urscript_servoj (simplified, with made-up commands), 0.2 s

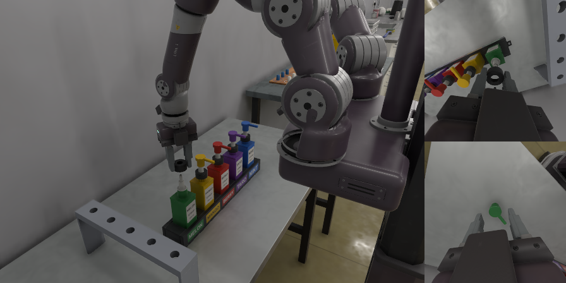R joints 51 53 43 74 0 11 83, 294 -472 60, 0 0 -100, -71 70 0, 56. L joints 1 20 35 103 0 23 144, 402 193 249, 0 0 -100, 56 83 0, 37. Torso joints 854. Base. Camera -80 731 688, 50 -73 -46, -83 -56 -3
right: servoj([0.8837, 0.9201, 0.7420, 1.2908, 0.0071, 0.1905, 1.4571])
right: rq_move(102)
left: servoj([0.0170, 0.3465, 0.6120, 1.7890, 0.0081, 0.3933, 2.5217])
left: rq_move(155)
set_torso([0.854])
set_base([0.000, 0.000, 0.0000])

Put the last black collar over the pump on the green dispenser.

right: servoj([0.8836, 0.9202, 0.7420, 1.2908, 0.0061, 0.1907, 1.4582])
left: servoj([0.0178, 0.3527, 0.6193, 1.7870, 0.0091, 0.3752, 2.5213])
left: rq_move(182)
set_base([0.000, 0.000, 0.0002])
